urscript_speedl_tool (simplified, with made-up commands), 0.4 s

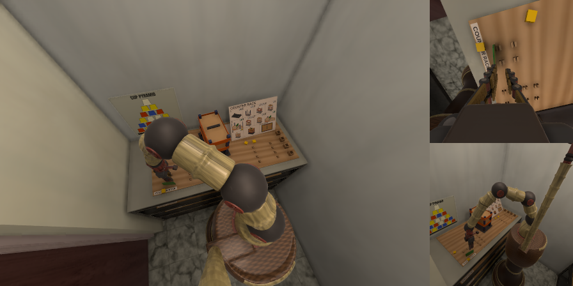R -301 942 316, 1 100 1, -8 -1 100, 20. Base. Camera 1053, 0 85 53, 100 -1 0

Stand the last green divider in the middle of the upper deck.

speedl(in_tool([0.042, -0.044, 0.035, 0.00, 0.00, 0.01]), a=5)
rq_move(216)
set_base([0.000, 0.000, 0.000])
